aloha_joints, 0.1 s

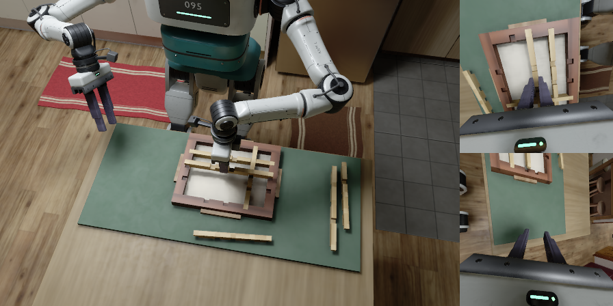R joints 31 58 -25 137 -117 87 -28, 426 -206 153, 46 27 -85, 89 -16 43, 40. L joints 72 38 -77 104 -103 95 -23, 444 156 70, 0 0 -100, -100 -6 0, 13. Torso joints 336. Base. Camera 1028 302 1132, -51 -11 -85, -22 97 0
[1.255, 0.662, -1.337, 1.816, -1.801, 1.663, -0.401, 0.10, 0.542, 1.016, -0.437, 2.390, -2.042, 1.520, -0.489, 0.31, 0.336, 0.000, 0.000, 0.000]

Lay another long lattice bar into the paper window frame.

[1.249, 0.662, -1.340, 1.815, -1.806, 1.657, -0.401, 0.00, 0.542, 1.016, -0.437, 2.389, -2.042, 1.520, -0.489, 0.31, 0.336, 0.000, 0.000, 0.000]
